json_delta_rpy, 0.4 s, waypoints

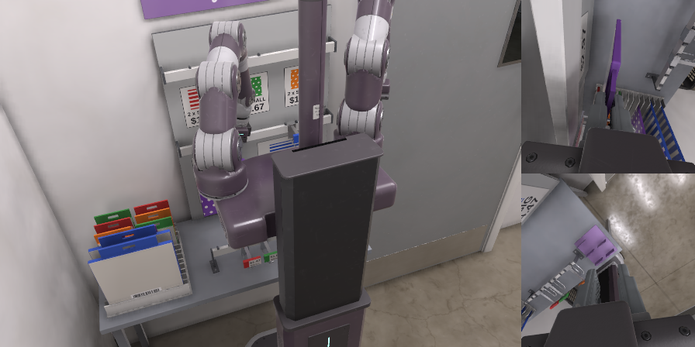R 279 -356 462, 0 0 -100, -49 -87 0, 26. L 425 85 336, 4 25 -97, -100 0 -4, 9. Base. Camera -790 313 1184, 77 -20 -61, -30 -95 -6

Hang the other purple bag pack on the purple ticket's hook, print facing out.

{"right": {"position": {"x": -0.3, "y": 0.0, "z": 0.1}, "rotation": {"roll": -0.1, "pitch": 0.0, "yaw": 0.0}}, "left": {"position": {"x": -1.9, "y": -5.2, "z": 13.0}, "rotation": {"roll": -0.1, "pitch": 0.0, "yaw": 0.0}}, "base": {"forward": -0.2, "left": -0.1, "turn_left": 0.0}}
